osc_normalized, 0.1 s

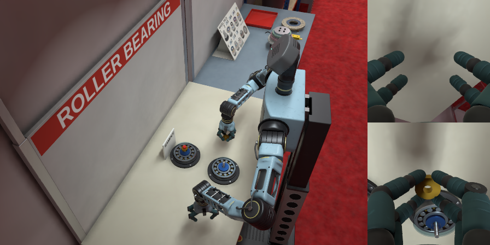R 291 -120 106, 0 0 -100, -100 2 0, 6, tips 20 -11 129, 19 11 130, -19 11 130, -19 -13 130. L 318 366 83, 0 0 -100, -93 -37 0, 59, tips 19 38 120, 19 -38 120, -19 -38 120, -19 38 120. Base. Camera 146 1085 1499, 21 -66 -72, -97 -25 -5

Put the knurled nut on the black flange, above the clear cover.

[-0.008, 0.075, 0.006, 0.002, 0.000, 0.112, 1.00, 0.000, 0.000, 0.000, 0.000, 0.000, 0.000, 0.000, 0.000, 0.000, 0.000, 0.000, 0.000, 0.000, 0.000, 0.000, 0.000, 0.000, 0.000, -0.07, 0.000, 0.000, 0.000, 0.000, 0.000, 0.000, 0.000, 0.000, 0.000, 0.000, 0.000, 0.000, 0.000, 0.000, 0.000]
